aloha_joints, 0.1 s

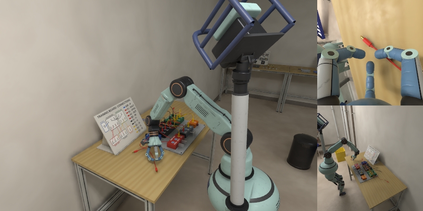R joints 7 45 97 26 62 23, 412 39 861, -38 43 -82, 54 -62 -57, 22, tips 0 -19 132, 16 9 133, -16 10 133. Torso joints 290. Base. Camera -136 878 1661, 49 -78 -39, -85 -53 0
[0.130, 0.778, 1.685, 0.459, 1.089, 0.395, 0.15, 0.000, -0.019, 0.132, 0.016, 0.009, 0.133, -0.016, 0.010, 0.133, 0.290, 0.000, 0.000, 0.000]

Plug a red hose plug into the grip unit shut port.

[0.130, 0.784, 1.688, 0.466, 1.081, 0.395, 0.16, 0.000, -0.019, 0.132, 0.016, 0.010, 0.132, -0.016, 0.010, 0.132, 0.290, 0.000, 0.000, 0.000]
